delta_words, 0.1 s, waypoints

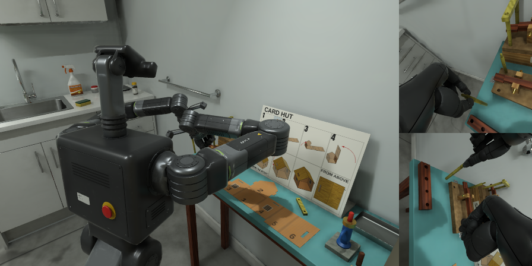R 9 509 935, 35 94 -1, 6 -1 100, 0, tips 21 44 80, 17 48 125, 6 44 74, -10 40 66, -22 39 60. L -60 494 1086, 11 99 -3, -4 -2 -100, 0, tips 15 -36 124, 16 -56 126, 6 -44 69, -10 -40 61, -21 -39 56. Base. Camera 623, -2 41 91, 100 5 0

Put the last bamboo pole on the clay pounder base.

R right 0 tipaway 0t500500500i500500500m500500500r500500500l500500501 L right 42 down 5 away 18 tipnear 1 tipright 5t501495499i501505499m500500500r500500500l500500500 B500500500
